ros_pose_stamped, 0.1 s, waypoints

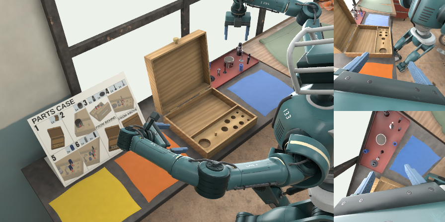R 446 -425 1035, -1 0 -100, -96 -28 1, 83. L 459 242 1004, -43 -72 -54, -82 56 -10, 110. Base. Camera 99 956 1907, 34 -63 -69, -90 -43 -5
right_pose: {position: {x: 0.4458, y: -0.4250, z: 1.0347}, orientation: {x: 0.801, y: -0.599, z: -0.004, w: 0.002}}
right_gripper: {position: 0.0826}
left_pose: {position: {x: 0.4590, y: 0.2422, z: 1.0036}, orientation: {x: 0.389, y: -0.787, z: 0.260, w: 0.402}}
left_gripper: {position: 0.1100}
base: {forward: 0.0000, left: 0.0000, turn_left: 0.000}

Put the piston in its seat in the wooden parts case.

right_pose: {position: {x: 0.4647, y: -0.4555, z: 1.0072}, orientation: {x: 0.760, y: -0.649, z: 0.000, w: 0.005}}
right_gripper: {position: 0.0787}
left_pose: {position: {x: 0.4637, y: 0.2438, z: 0.9914}, orientation: {x: 0.420, y: -0.741, z: 0.285, w: 0.440}}
base: {forward: 0.0000, left: 0.0003, turn_left: 0.000}
